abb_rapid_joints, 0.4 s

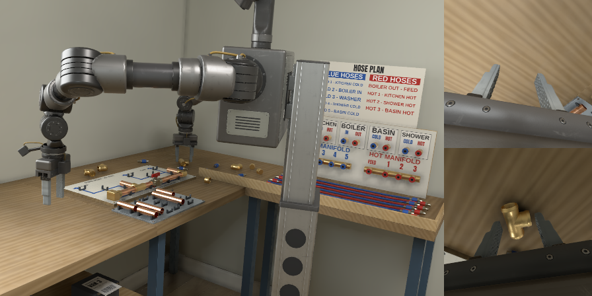R joints 82 62 -120 60 -55 14 -24, 463 -650 20, 0 0 -100, -88 -47 0, 56. L joints 92 29 -115 82 -66 5 -36, 580 278 92, 0 0 -100, 2 -100 0, 60. Torso joints 776. Base. Camera -145 1444 542, 20 -96 -20, -97 -21 7
T_ROB_R: MoveAbsJ [82.1,61.9,-120.4,60.3,-54.8,14.2,-24.3], vmax, fine, tool0;
T_ROB_R: g_MoveTo 56.2;
T_ROB_L: MoveAbsJ [91.9,29.3,-114.9,81.6,-66.3,5.0,-35.7], vmax, fine, tool0;
T_ROB_L: g_MoveTo 60.2;
Set_torso [775.8];
Set_base [0.0,0.0,0.0];

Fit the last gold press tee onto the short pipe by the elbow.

T_ROB_R: MoveAbsJ [79.3,60.6,-120.2,58.0,-52.6,15.0,-24.3], vmax, fine, tool0;
